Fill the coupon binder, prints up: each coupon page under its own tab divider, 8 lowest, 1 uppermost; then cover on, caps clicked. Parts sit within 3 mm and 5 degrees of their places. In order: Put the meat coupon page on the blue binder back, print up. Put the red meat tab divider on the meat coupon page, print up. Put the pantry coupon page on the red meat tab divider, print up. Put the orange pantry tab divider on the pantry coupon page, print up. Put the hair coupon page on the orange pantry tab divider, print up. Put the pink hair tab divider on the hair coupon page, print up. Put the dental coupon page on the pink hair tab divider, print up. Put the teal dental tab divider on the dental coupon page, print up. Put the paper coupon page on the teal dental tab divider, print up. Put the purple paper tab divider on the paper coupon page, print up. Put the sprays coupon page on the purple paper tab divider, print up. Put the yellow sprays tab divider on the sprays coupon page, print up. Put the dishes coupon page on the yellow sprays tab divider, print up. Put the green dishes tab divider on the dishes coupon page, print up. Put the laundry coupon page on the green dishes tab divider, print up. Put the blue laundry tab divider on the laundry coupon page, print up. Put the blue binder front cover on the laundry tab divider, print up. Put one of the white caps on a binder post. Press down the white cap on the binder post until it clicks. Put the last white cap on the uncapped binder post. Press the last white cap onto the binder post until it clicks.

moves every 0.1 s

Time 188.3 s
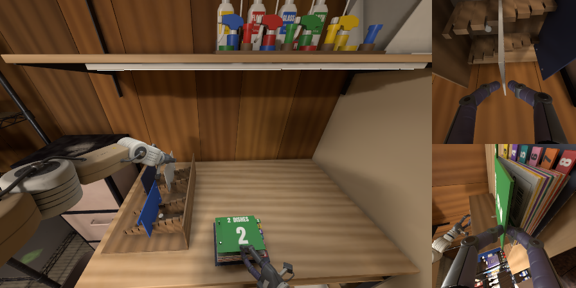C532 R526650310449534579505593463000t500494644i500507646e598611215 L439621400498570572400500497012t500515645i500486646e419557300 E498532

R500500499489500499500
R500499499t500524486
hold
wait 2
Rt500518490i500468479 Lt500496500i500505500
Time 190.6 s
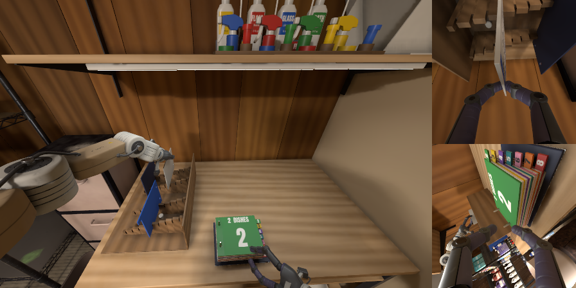C532 R532644304435535568487582445025t500480646i500521647e613603216 L439614400499570572400501497000t500507645i500494646e417554301 E498532

R495476509484491534500 L503458483503508492500
R494474507483491536500 L505461468506515485500
R493474506484491535500 L508469456508521478500
R493475507485491534500 L509473450509524475500
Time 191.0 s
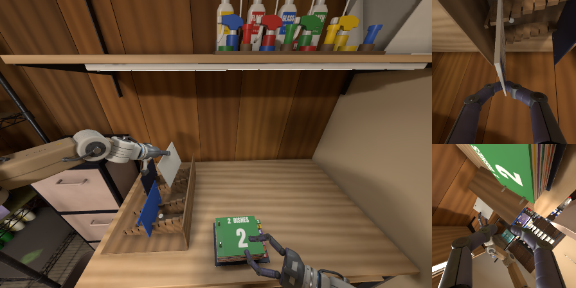C532 R529633307415510552460552424025t500480646i500520647e618601226 L443599385532559574405524521000t500507644i500494646e392550291 E498532

R494476508484490535500 L511473449510525474500
R494475508484490536500 L515475451510525474500
R494474508483491537500 L518476451511526473500
R494475507484491535500 L524480454511525474500
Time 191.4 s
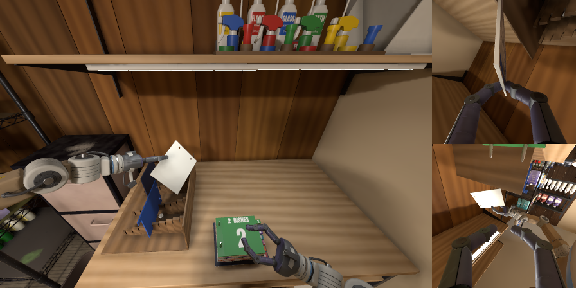C532 R527622311413474542455507411025t500480646i500520647e611607233 L451588365573529562433549556000t500507644i500494646e374558273 E498532

R494475507484491535500 L529484456511525474500e498524489
R493474507484491536500 L535487458511526473500e509529500
R491474507484491536500 L539490459511526473500e519535508
R488471509486492532500 L541490460511525474500
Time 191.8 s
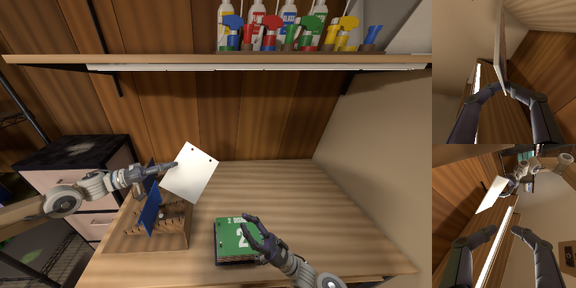C532 R524610314430442541475466409025t500480646i500520647e596615237 L467582347594490532479556580000t500507644i500494646e377569271 E498532

R483467512488493528500 L540491462511523475500
R482469513492496518500 L533493468509519479500
R486478510496499507500 L522495478506513485500
R492487505 L513497487503508492500
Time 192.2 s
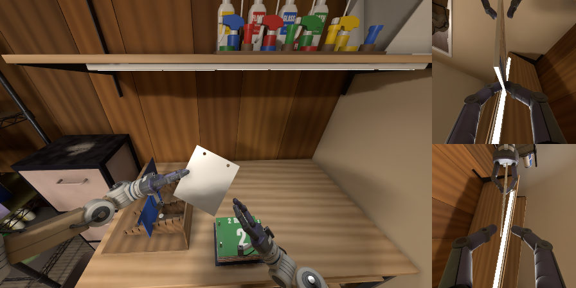C532 R517599319442432544489453413025t500480646i500520647e582618237 L479579335592462506514547587000t500507644i500494646e389583276 E498532

R498495501500500500500 L506498494
hold
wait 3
L501498499
R502499498 L502498500
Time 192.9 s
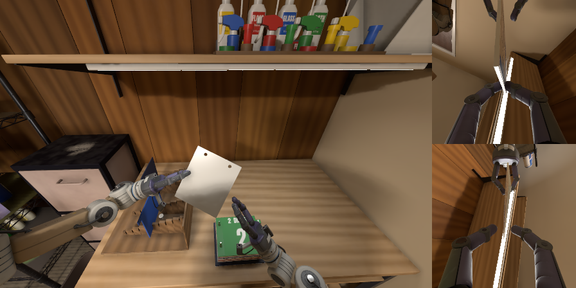C532 R517598320442432544489453413025t500480646i500520647e581618238 L479579334592461505515547587000t500507644i500494646e391584276 E498532

hold
hold
R500499499
hold
R499497500t500504500i500495500
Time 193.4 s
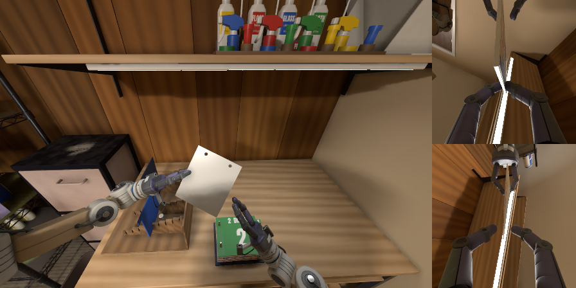C532 R517599320442432544489453413025t500480646i500520647e581618237 L480579335592461505515547587000t500507644i500494646e391584277 E498532

R498492501499499501500
R494486504498499501500t500504500i500495500
R489483507t500504500i500495500
R488484508t500504500i500495500
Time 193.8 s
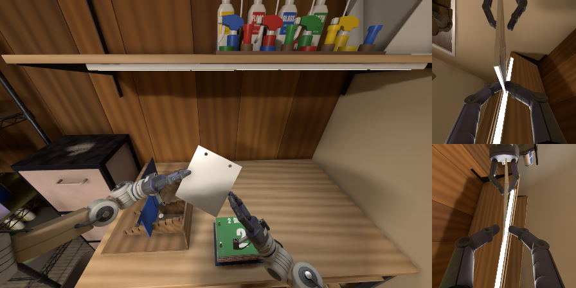C532 R514594322442432545490451413015t500484646i500515647e579619238 L480579335592461505515547587000t500507644i500494646e391584277 E498532

R491488506t500504500i500495500
R494491503t500504500i500495500
R498495501t500504500i500495500 L501498498
Rt500504500i500495500
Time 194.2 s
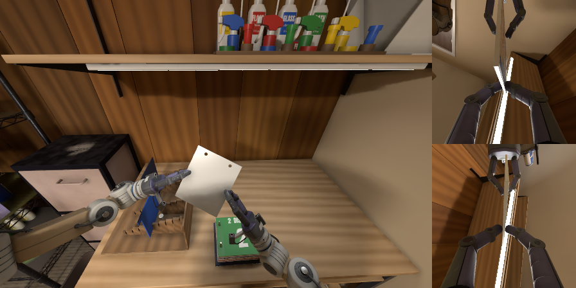C532 R511590324442432545490451413003t500490646i500509647e576619240 L480579334592461505515547587000t500507644i500494646e391584276 E498532

Rt500504500i500495500
Rt500503499i500494498
Rt500513493i500479488
Rt500523486i500465476
Rt500527483i500461471 Lt500485492i500523487
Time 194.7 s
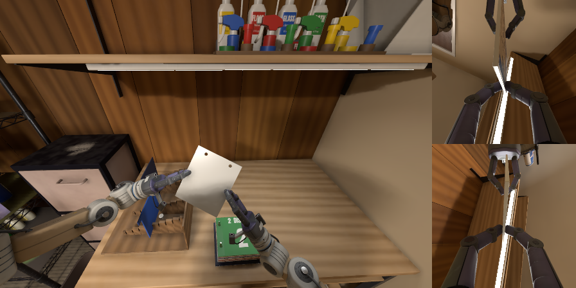C532 R511591324442432545490451413000t500492645i500506646e576619240 L480579334592461505515547587000t500507644i500494646e391584276 E498532

Lt500499499i500503499
Lt500502500i500498500
Lt500504500i500496500
hold
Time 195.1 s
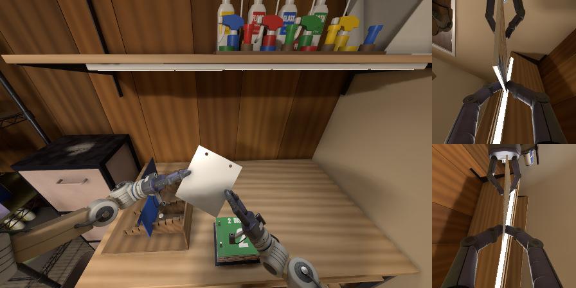C532 R511591324442432545490451413000t500493645i500506646e576619240 L480579334592461505515547587004t500511645i500491646e391584276 E498532

hold
hold
hold
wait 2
L496501498
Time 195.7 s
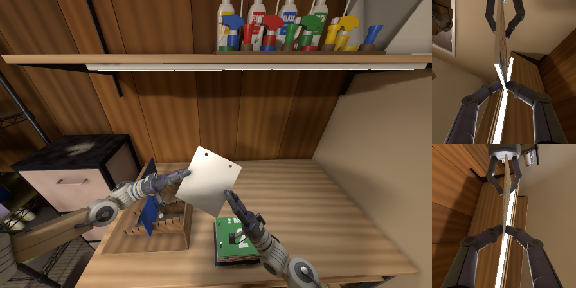C532 R511591324442432545490451413000t500493645i500506646e576619240 L479579334592461505516547587006t500512645i500489646e391584276 E498532

L487504498
R502500498502501497500 L477509498498498503500
R504503497505504492500 L469513500495494509500
R506506496510509485500 L468513501492490516500i500498500
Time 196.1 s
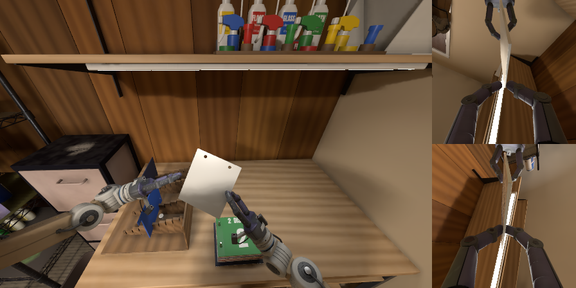C532 R512592324438435544482457412000t500493645i500506646e579618240 L469585335595470512505553585006t500512645i500489646e385582272 E498532

R509509495515513477500e525497499 L472511503488486522500t500501501
R511511494517515473500 L478510504486485525500t500502501i500497500
R512512494518516471500 L481510504486484527500
R512513494519516470500 L481510505486484528500
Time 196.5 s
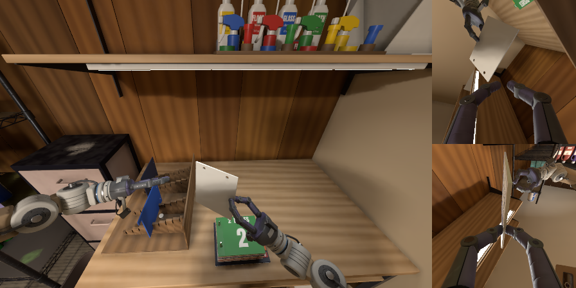C532 R516598322425453546451495413000t500493645i500506646e592616238 L458590338592511537465563570011t500514646i500487646e370566263 E498532

R511514493519516470500 L481510505486484527500i500499501
R510517492519516470500 L481510506485484527500
R510520491518516471500 L481510506485484527500
R509523491518516471500 L481510506486484528500e508474521
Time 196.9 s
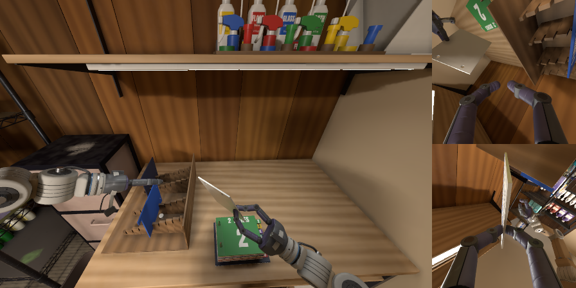C532 R520607319420475554440542432000t500493645i500506646e603612232 L449597341569553550428554543012t500514646i500486647e366554261 E498532

R509527491519517470500 L482510507486483528500
R508530490519517470500 L482511507485483528500
R507534489519516470500 L483511507485484528500
R507536488519517470500 L483512508485483528500
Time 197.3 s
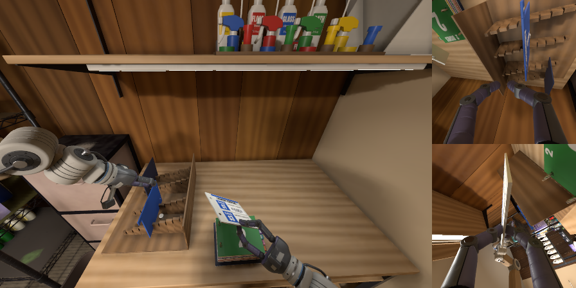C532 R523622315428492569456582463000t500493645i500506646e605610223 L440603345529583547404525514012t500514646i500486647e375544276 E498532

R506538487519517470500 L484516508485483527500e553469547
R505538487519516470500 L488519505488487522500e549472536
R505539489518516471500 L493519502494492513500e531486520
R504536490515513476500 L498516500
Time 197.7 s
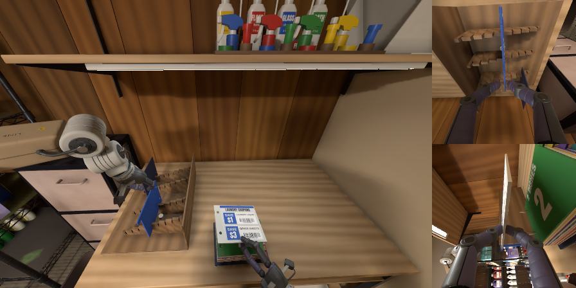C532 R525639311444500583491599494000t500493645i500506646e597611213 L434611347499593538400501496012t500514646i500486647e392534290 E498532

R501530494509508486500e485506501 L499508499
R500520497504503494500e492505507
R500509499501501498500e497502505
L502499499500500501500
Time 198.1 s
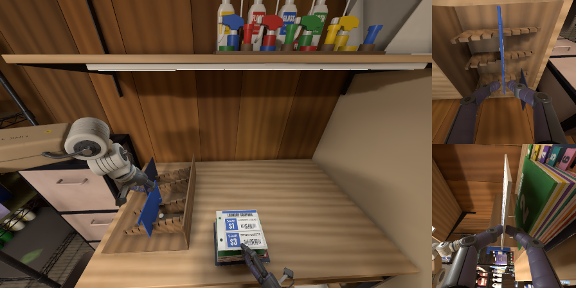C532 R526647310448500586500600500000t500493645i500506646e593613214 L434613347499593538400501496012t500514646i500486647e393535290 E498532

hold
hold
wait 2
R500499500 L500498498
hold
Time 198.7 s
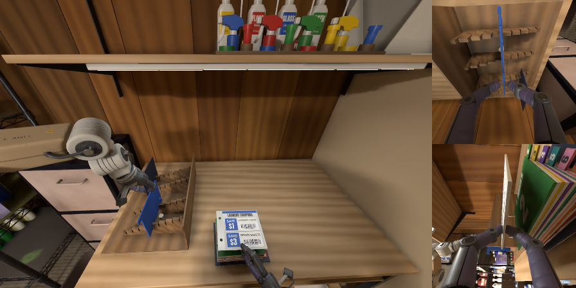C532 R526647310448500586500600500000t500493645i500506646e593613214 L434613347498593538400500496012t500514646i500486647e394535291 E498532

hold
L500499499
hold
L500500499
R500499499498499499500 L501506499
R499501499496499498500 L501514499
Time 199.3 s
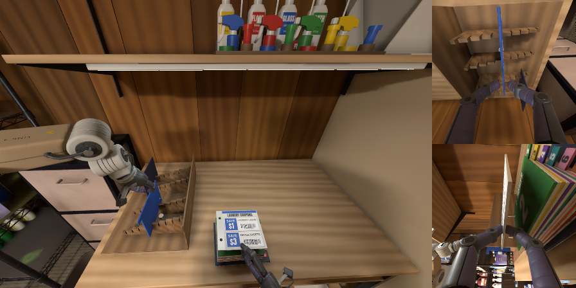C532 R526647310448500586500600500000t500493645i500506646e594613214 L434613347498593538400500496012t500514646i500486647e394535291 E498532

R500503500491499498500 L502517499
R500504500486499498500 L501516499499501500500
R500503500483500499500 L501514499
R500502500481500499500 L500511499
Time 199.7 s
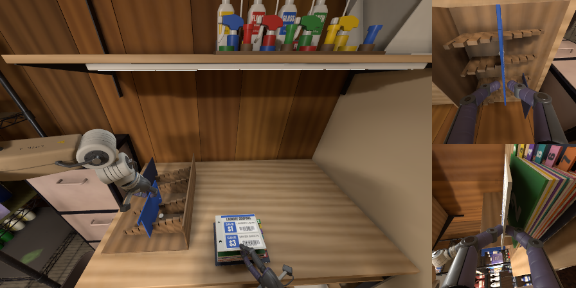C532 R525649311447518583503598480000t500493645i500506646e596612214 L434622347499593536400500497012t500514646i500486647e394540292 E498532

R501500499481500499500 L500506498
R501499499482500499500
R501499499488500499500
hold
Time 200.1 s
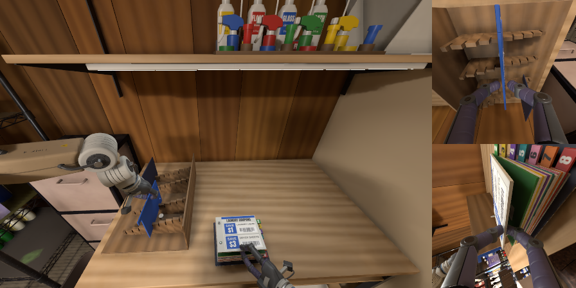C532 R526650310448538576504590457000t500493644i500507646e599611216 L434623347499593536400500497012t500514646i500486647e394541292 E498532

Rt500524485i500461470
hold
Rt500520489i500467478 Lt500496501i500506500
R500499500t500508496i500486493
Rt500499500i500501500 Lt500495500
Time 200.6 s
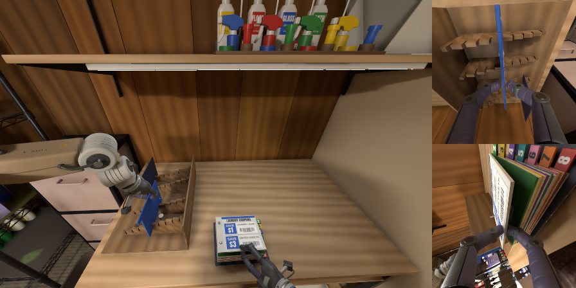C532 R526650311448539576504590457000t500493644i500507647e600611216 L434623347499593537400500497006t500512646i500489647e394541292 E498532

Rt500497500i500503500 Lt500494500i500506500
Rt500495500i500504500 Lt500495498i500507497
Rt500487501i500512499 Lt500485493i500522488
Rt500487501i500512499 Lt500476485i500536475
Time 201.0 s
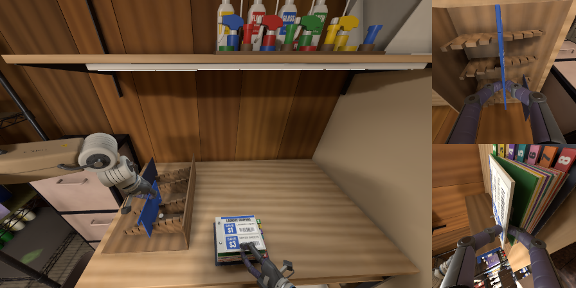C532 R526650311448539576504590457009t500487645i500513647e599611216 L434623347499593537400500497000t500508646i500492647e394541292 E498532

R500498499t500492501i500508500 Lt500472482i500539471
Rt500498501i500505501 Li500539471
Ri500505502
hold
R500499500499500500500
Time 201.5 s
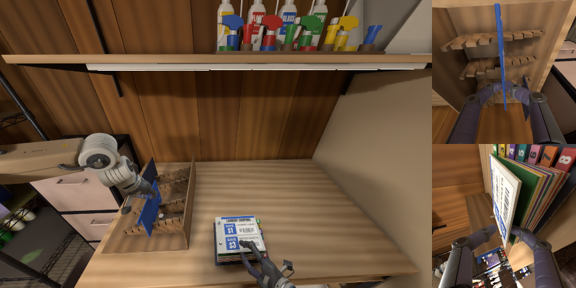C532 R526650311448539576504590457022t500479646i500518646e600611216 L434623347499593537400500497000t500507645i500493646e394541292 E498532

R502498499i500506501
R514496486
R527493472499499501500i500505501 L501498499
R522483478494498511500i500501501 L501488498
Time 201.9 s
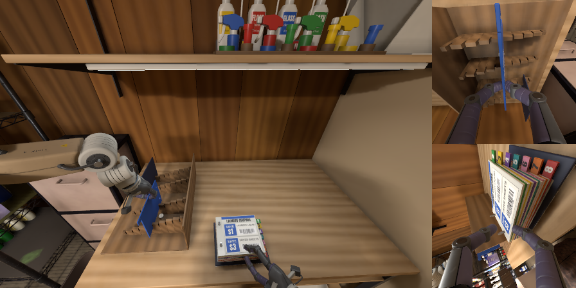C532 R531648305447540575504589455027t500479646i500523647e606607212 L434623347499593536400500497000t500507645i500493646e394541292 E498532

R508475495488497521500i500498500 L501477498501500499500
R500470505484496528500i500497500 L500465500502502496500
R498467507482495531500i500497499 L499457500503505491500
R497466506482495531500 L499462498506511483500e462494469
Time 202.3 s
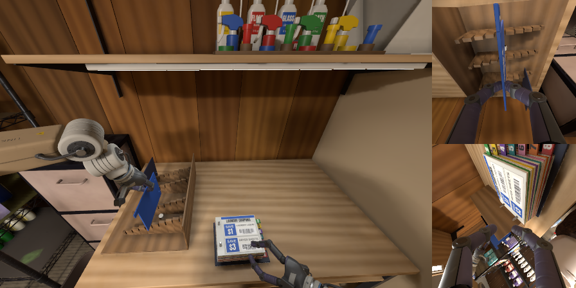C532 R532637305430532564476574437026t500479646i500521647e618600219 L434610347506592539400506501000t500507645i500493646e389535288 E498532

R497466506482495532500 L499470496509516476500e453508458
R497467506482495532500 L498475497511519473500e456519455
R497467506481495532500 L498477498511519471500e465522458
R497468506481495531500 L500478499511519471500
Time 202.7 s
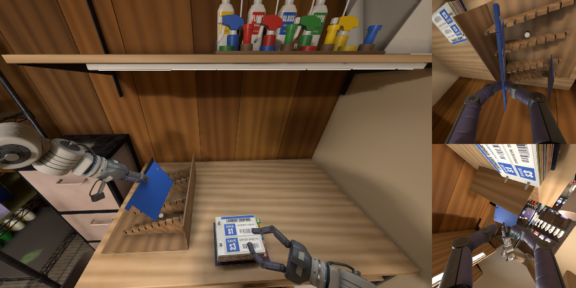C532 R531622308416511553454536419025t500479646i500520646e623598227 L436598346549575544413540528000t500507645i500493646e371541270 E498532

R498468507482496531500 L503478499512519471500
R498467507482496532500 L510481497512519471500
R498467506482495532500 L519485495512518471500
R497468505482495532500 L531490492512518471500
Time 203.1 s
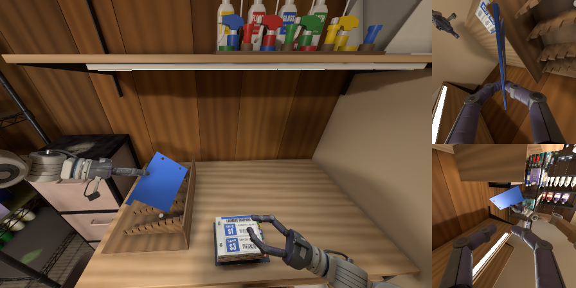C532 R530607311413484547454490412025t500479646i500520646e618602229 L441590345585540535447563557000t500507645i500493646e368550264 E498532

R496468506482496531500 L541494489512519471500
R489467509484496528500 L548497487512519471500
R482468513487497522500 L550498487511518471500
R480475514492498514500 L551498487511518471500
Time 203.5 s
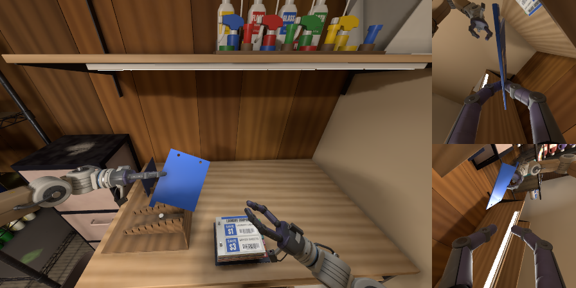C532 R525593315422462549470454416025t500479646i500520646e607610229 L460586340599498512492564576000t500507645i500493646e377566273 E498532

R483484511 L551498487511518472500
R491492505499500501500 L542498490508514478500
L531498492505510484500
R500499498 L517498493503506491500
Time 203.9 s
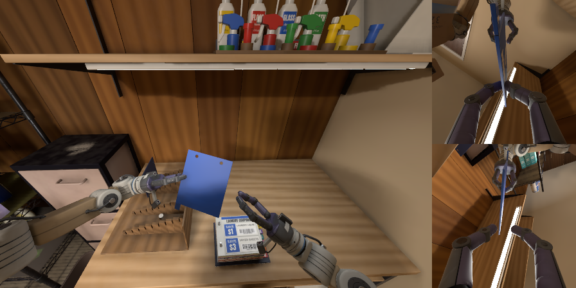C532 R520589318423459550473450418025t500479646i500520646e602612232 L477585336593465488529551581000t500506645i500493646e398583282 E498532

L506499496
L500499498500500499500
hold
Rt500505500i500496500
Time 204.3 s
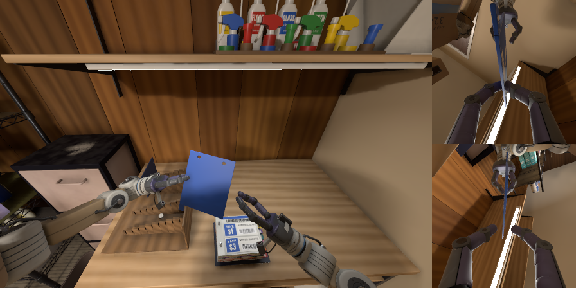C532 R520589318423460550473450418025t500479646i500520646e602613232 L478585335592462486532549581000t500507645i500493646e401584283 E498532

R495502499501502503500i500495500
R488505499501503506500t500505500
R483500504501502505500t500505500i500495500
R482491509t500505500i500495500
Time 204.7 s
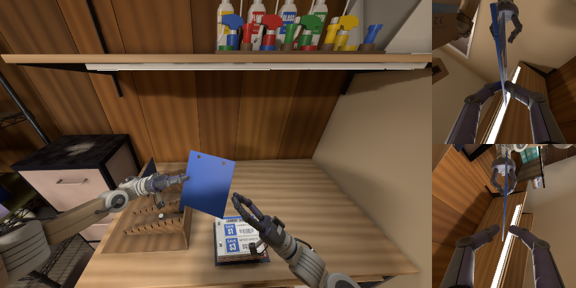C532 R516590319427454551474449418014t500485646i500515646e596615233 L478585335592463486532549581000t500507645i500493646e401584283 E498532

R485490509t500505500i500495500
R491493506t500505500i500495500
R496495502t500505500i500495500
Rt500505500i500495500
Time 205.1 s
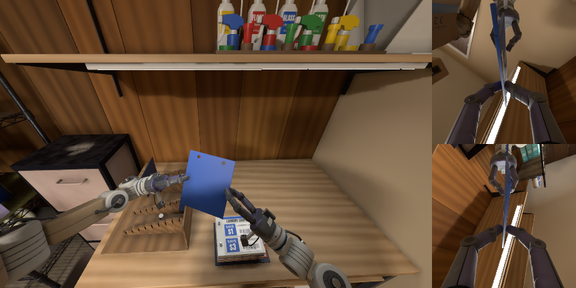C532 R511587323427454551474449418003t500491646i500510647e592616236 L478585335592463486532549581000t500506645i500493646e401584283 E498532

Rt500501500i500499500
R500499499t500510495i500485493
Rt500520488i500470481
Rt500528481i500461471
Rt500526482 Lt500479488i500533478
Rt500526483i500462472 Lt500492496i500514493
Lt500501500i500499500
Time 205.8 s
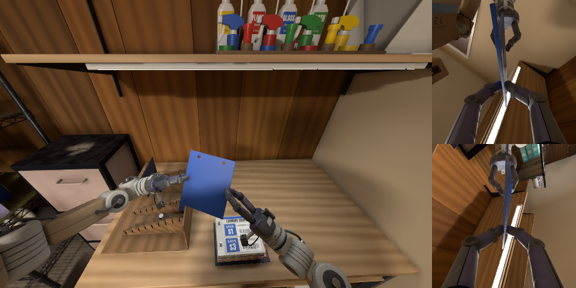C532 R511587323427454551474449418000t500494645i500508646e592616236 L478585335592463486532549581000t500507645i500493646e401584283 E498532

Lt500503500i500497500
Lt500504500i500495500
Lt500505500i500495500
Lt500505500
